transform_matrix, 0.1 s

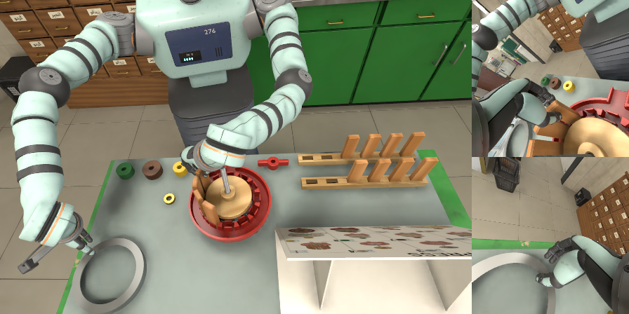R 611 -347 59, 24 17 -96, -78 -55 -29, 31, tips 13 17 105, 20 61 105, 6 61 105. L 513 -49 147, -4 -2 -100, 59 80 -4, 11, tips 12 -27 104, 20 -50 106, 5 -50 106. Base. Camera 892 25 686, -60 2 -80, 15 98 -8
right matrix: 0.574 -0.784 0.236 0.611 -0.819 -0.549 0.168 -0.347 -0.002 -0.290 -0.957 0.059; gripper: 0.031; thumb: 0.013 0.017 0.105; index: 0.020 0.061 0.105; middle: 0.006 0.061 0.105
left matrix: -0.803 0.595 -0.043 0.513 0.596 0.803 -0.016 -0.049 0.025 -0.039 -0.999 0.147; gripper: 0.011; thumb: 0.012 -0.027 0.104; index: 0.020 -0.050 0.106; middle: 0.005 -0.050 0.106
base: 0.000 0.000 0.000

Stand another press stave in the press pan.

left matrix: -0.803 0.595 -0.043 0.512 0.596 0.803 -0.016 -0.049 0.025 -0.039 -0.999 0.156; gripper: 0.015; thumb: 0.012 -0.024 0.104; index: 0.020 -0.053 0.106; middle: 0.005 -0.053 0.106
